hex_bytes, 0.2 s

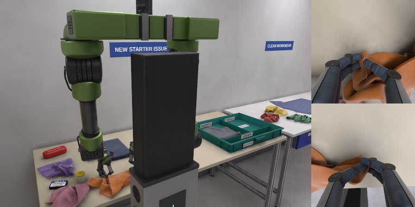R -114 753 1233, 0 100 0, 84 0 54, 0, tips 0 -2 139, 12 2 143, -12 9 145. L -295 799 1183, 3 100 -2, 86 -4 -50, 3, tips 0 8 141, 12 -12 145, -12 -12 145. Base. Camera 815, 0 28 96, 100 0 0

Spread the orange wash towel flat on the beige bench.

800800800800800800FFF800800800800800800800800800801822803800800800FFF8007AB7CF8008467E08008507E2800800800
